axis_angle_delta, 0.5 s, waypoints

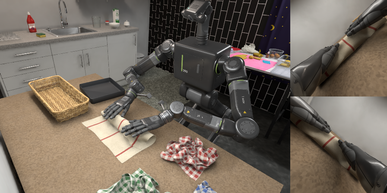R 562 -87 -9, 46 14 -88, 84 26 48, 31, tips 56 104 74, 25 146 94, 4 153 102, -17 145 98, -40 123 85. L 560 71 -10, 46 -15 -87, -83 26 -49, 30, tips 57 -103 75, 26 -143 98, 4 -153 102, -18 -145 98, -40 -123 85. Base. Camera 1006 583 603, -59 -64 -50, -75 66 4

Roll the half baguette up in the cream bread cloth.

right position: 0.3 0.0 -0.3; rotation: -0.67 0.74 0.07 0.7; gripper: 2.8; thumb: -0.1 0.0 0.1; index: 0.2 -0.2 0.2; ring: 0.0 0.0 0.0
left position: 0.4 0.1 -0.4; rotation: 0.61 0.72 0.31 1.0; gripper: 3.0; thumb: -0.1 0.0 0.1; index: 0.1 -0.2 -0.4; middle: 0.0 0.0 0.0; ring: 0.0 0.0 0.0; little: 0.0 0.0 -0.1
base: 0.0 0.0 0.0
